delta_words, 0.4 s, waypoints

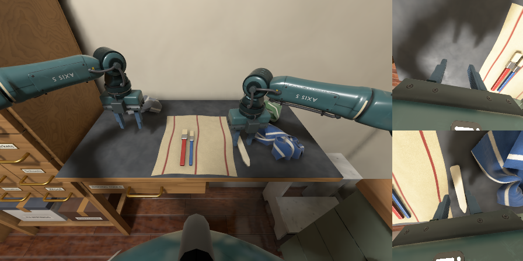R 156 388 376, 0 100 -1, 100 0 9, 38. L -222 351 420, -1 100 0, 100 1 -1, 50. Base. Head 0 42. Camera 1289, 0 67 74, 100 0 0

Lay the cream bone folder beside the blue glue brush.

R right 7 down 32 near 2 cw 1 L right 0 B500500500
